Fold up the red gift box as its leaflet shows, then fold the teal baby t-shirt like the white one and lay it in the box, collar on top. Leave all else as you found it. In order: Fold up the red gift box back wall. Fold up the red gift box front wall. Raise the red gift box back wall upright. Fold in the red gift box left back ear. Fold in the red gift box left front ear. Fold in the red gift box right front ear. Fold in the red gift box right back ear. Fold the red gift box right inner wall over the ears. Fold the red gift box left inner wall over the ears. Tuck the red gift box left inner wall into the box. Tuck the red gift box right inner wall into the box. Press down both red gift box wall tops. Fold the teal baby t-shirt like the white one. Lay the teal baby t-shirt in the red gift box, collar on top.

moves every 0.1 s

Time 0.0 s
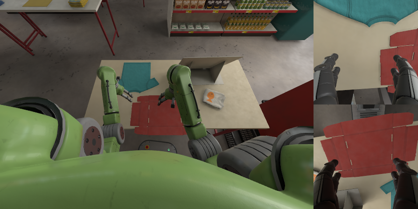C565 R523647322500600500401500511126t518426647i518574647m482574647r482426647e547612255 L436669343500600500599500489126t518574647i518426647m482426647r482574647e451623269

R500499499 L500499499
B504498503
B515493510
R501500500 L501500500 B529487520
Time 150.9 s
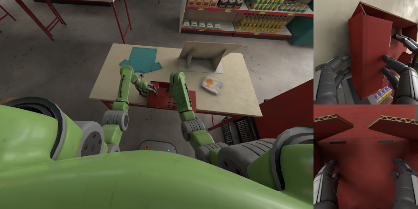C565 R531689353500600500490500401126t518426646i518574646m482574647r482426646e546631277 L488677358552585494585447491073t518545646i518455646m482455647r482548647e454619285

Rt500503502r500501501 L497504500r500494500
Rt500504502 L496504500499500500500
L495504500499500500500r500493500
Rm500497501 L494504500r500492500
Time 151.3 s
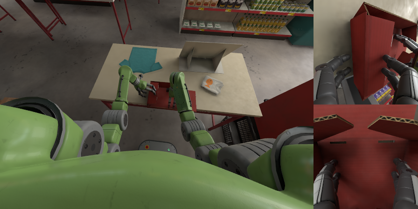C565 R531689353500600500490500401126t518426647i518574646m482574647r482426647e546631277 L487678359554584494584446491077t518548647i518455646m482455647r482549647e454619286

L493504500
L493504500t500496500r500490499
Rt500503501 L493505500500500502500
L494505500500500503500r500489500
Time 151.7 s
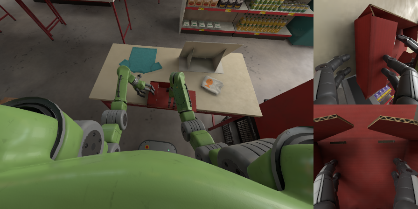C565 R531689353500600500490500401126t518426647i518574646m482574647r482426647e546631277 L484679359554584494584446491077t518548647i518455646m482455647r482549646e453619286

L494505500500500504500t500495500r500489500
Lr500488500
Rt501503501 Lt500494500r500487500
Lt500493500
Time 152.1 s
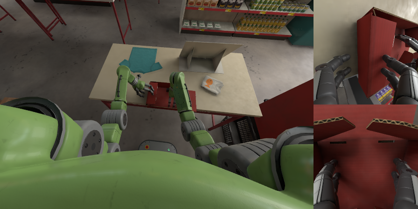C565 R531689353500600500490500401126t519426647i518574646m482574647r482426647e546631277 L483679359552585494585447491075t518546646i518455646m482455647r482547646e453619286

Lr500488500
Rt500502501r500502500 Lr500488500
hold
Lt500496501
L499505499500500503500r500489501
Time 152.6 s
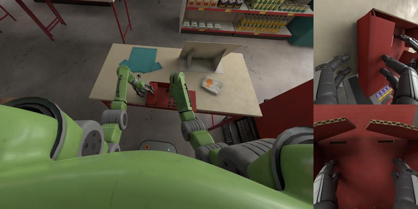C565 R531689353500600500490500401126t518426647i518574646m482574647r482426646e546631277 L483679359552585494585447491073t518544647i518455646m482455647r482545646e453619287

L499506499500500504500
L499507499500500504500
L499508499500500504500t500497500r500490500
L499509499500500505500r500490500
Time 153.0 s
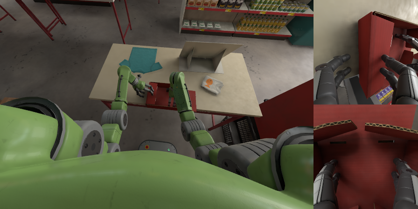C565 R531689353500600500490500401126t518426647i518574646m482574647r482426646e545631278 L483680359550586494586450491073t518545647i518455646m482455647r482545647e453619286

L499508499500500506500t500497499
L500509499500500507500
L500510499500499507500r500489500
Rr500502501 L501501501500500500500r500488500
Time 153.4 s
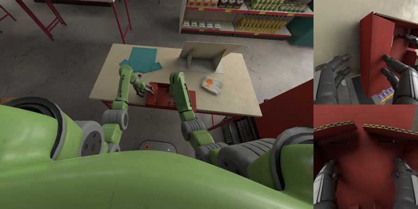C565 R531689353500600500490500401126t518425647i518574647m482574647r482426646e546631278 L482680360546589495588454490075t518547646i518455646m482455647r482547646e454619287

L501501501t500494500
hold
Rt500502500
hold
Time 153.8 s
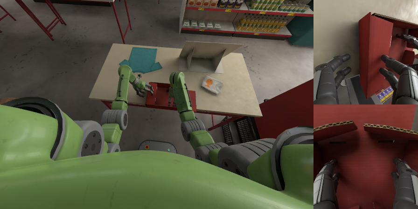C565 R531689353500600500490500401126t518426647i518574647m482574647r482426646e546631277 L483679359548588494587452490072t518543646i518455646m482455647r482543647e454619287

Lt501498500
Rr500502502 Lt501499500r500492500
Rt500502501 L500505500
Ri500498502 L500507500
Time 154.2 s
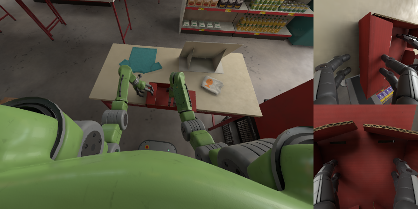C565 R531689353500600500490500401126t518426646i518574647m482574647r482425647e546631278 L483680360548588495587452490072t519544646i518455646m482455647r482544647e454619287

R501512496r500503501 L500508500t500499500r500493500
Rt500502501m500498501 L499508500t500499500
Ri500498501 L500509500
L500509500
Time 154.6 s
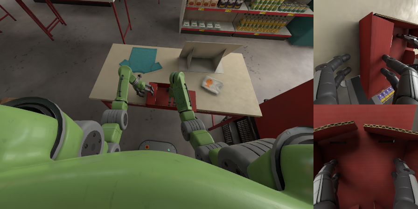C565 R531689353500600500490500401126t518426646i518574647m482574647r482426647e546631278 L483680360549587495587451490075t519546646i518455646m482455647r482546646e453619287

L500509500
Rt500502501i500498500 Lt499497501r500490501
L501509500r500489501
R501511496 Lr500488501
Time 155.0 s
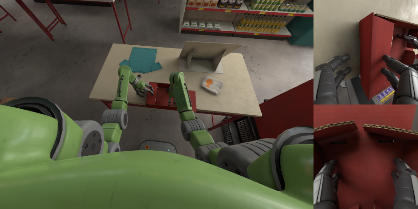C565 R531689353500600500490500401126t518426647i518574647m482574647r482426647e546631278 L482680360549587495586451489076t518547647i518455646m482455647r482547646e453619287

Rr500503500 L501509499
R501512496t500503501 Lt500495500r500487501
R501511496i500497500
R501505496t500507500i500492500m500493500r500507500 L501510499r500486501
R501496496t500513500i500487500m500488500r500513501
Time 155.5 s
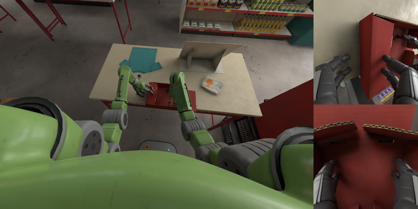C565 R531689353500600500490500401126t518426646i518572646m482573647r482427646e546631278 L482680360549587495586451489075t518546647i518455646m482455647r482547646e453619287

R502480497i500487501m500488500r500514501 L501511499t501494500
R503463500t500510500i500488500m500489500r500513500 Lr500485500
R507455500t500506500i500488500m500489500r500512500 Lr500484500
R511455500t500505500i500489500m500489500r500512500
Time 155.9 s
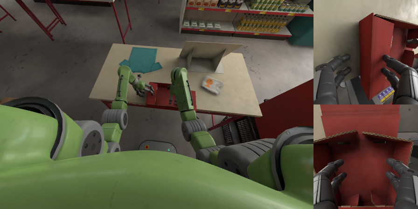C565 R533676352500600501490501401098t518441647i518556647m482557647r482444647e546628277 L482681360550587495586450489075t518546646i518455646m482455647r482547646e453619287

R513466499500495501500t500505500i500488500m500489500r500512500 Lt500493500r500483500
R514481498500489502500t500507500i500488495m500489498r500512495
R515492497500485503500t500508500i500488491m500489493r500512490 Lr500483500
R516495496500484503500t500509500i500488485m500488488r500513485 Lt501493500
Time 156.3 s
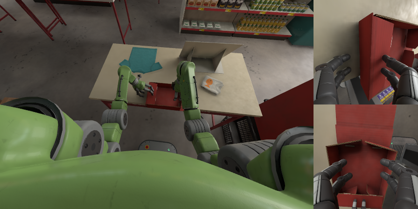C565 R538667351497600501502501400075t518449647i518540642m482543645r482460642e548625277 L482681360550587495586450489075t518546646i518455646m482455647r482547646e453619287

R517496495500484503500t500509496i500489488m500488486r500510488 Lr500482500
R517497495501484503500t500509493i500497493m500491490r500503493
R517499494501483503500t500509490i500497498m500496495r500503498
R518499494501484503500t500512488m500498499 Lr500481500
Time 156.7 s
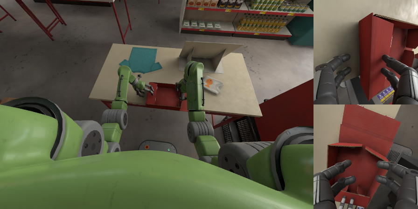C565 R545665348492600501525503403054t518461640i518531631m482530631r482469630e551624274 L482681360550587495586450489074t518546646i518455646m482455647r482547646e453619287

R519500493501484503500t500512494i500492497m500495498r500508498 Lt501493501
R520501492502484504500t500496503i500499500m500499500r500501500 L500510498
R522502489503484505500t500496501 Lr500480500
R524502486504485505500t500500496r500497501 Lt500493500
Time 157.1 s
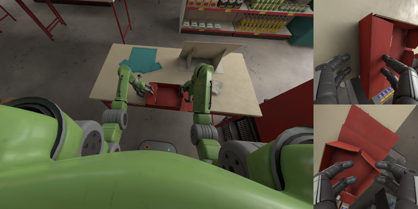C565 R553665344486599502546508412047t518465637i518528630m482528630r482473630e554624270 L482680360550587495586450489074t519545647i518455646m482455647r482546646e453619287

R525503484504485505500t500506493
R525505483503485505500t500506497i500491497m500492497r500508497
R524505483503485505500t500498501i500501500m500501500r500499500 Lr500480500
R523506482503485505500t500501500i500501501m500502501r500499501
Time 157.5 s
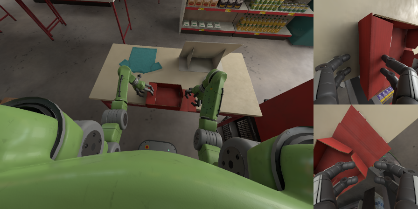C565 R563666337478598504563517424038t518471631i518525629m482525629r482475629e557624263 L482680360550587495586450489073t518545647i518455646m482455647r482546647e453619287

R521506483503485505500t500500499i500505501m500504501r500496501
R519506485503485505500i500502500
R516507487504485504500m500501500r500499500 Lt501494500r500480499
R514509488505485504500
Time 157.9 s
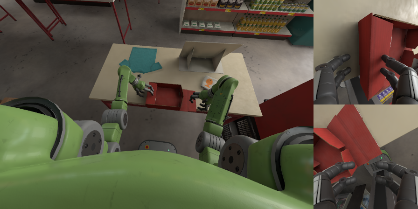C565 R571668331470595504576526440042t518471631i518529631m482529630r482471630e559623260 L482680360550587495586450489073t518545647i518455646m482455647r482546647e453619287

R512513488505485504500
R511515489506485505500
R510518490506485504500
R509520491506485504500
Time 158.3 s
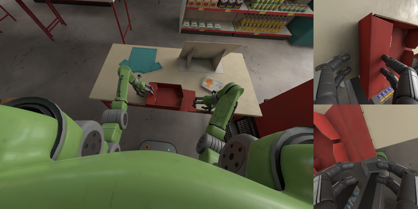C565 R575674326463593505585536460042t518471630i518529630m482529631r482471630e560624257 L482680360550587495586450489073t519544647i518455646m482455647r482546647e453619287

R508522492506485504500 Lr500480499
R506523493506486505500
R502525494506487504500 Lt500495500
R498525496506489503500
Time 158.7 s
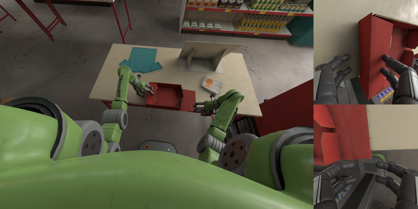C565 R578683322456590504588544481042t518471630i518529630m482529631r482471630e561626257 L482680360550587495586450489073t519544647i518455646m482455647r482545647e453619287

R495524498504492503500
R495522499503495503500 L499510499r500479499
R496516501
hold
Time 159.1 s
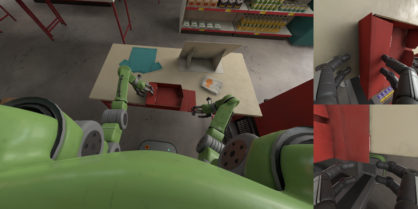C565 R576692321452588505587548491042t518471630i518529630m482529631r482471630e561628257 L482680360550587495586450490073t518544647i518455646m482455647r482545647e453619287

hold
hold
Lt501496500
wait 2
R499501502
